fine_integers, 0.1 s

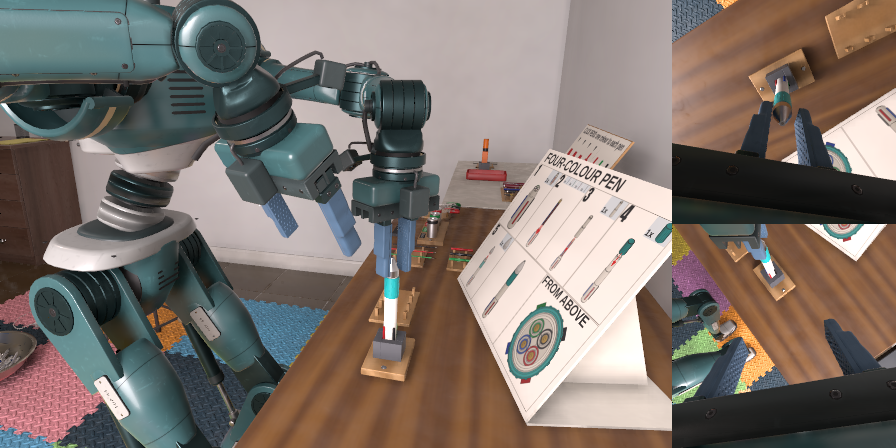R 409 -267 233, 22 46 -86, 91 -42 0, 80. L 463 -110 145, -1 2 -100, 63 77 1, 25. Base. Camera 569 -702 377, -29 91 -28, 95 30 -1
40912,-26673,23297,-23517,-14985,-6405,8043,46327,-11022,14533,-10512,-29423,-222,2520,0,0,0

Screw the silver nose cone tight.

40922,-26673,23298,-23518,-14985,-6403,8043,46332,-11011,14517,-3221,-31131,-294,2520,2,3,0
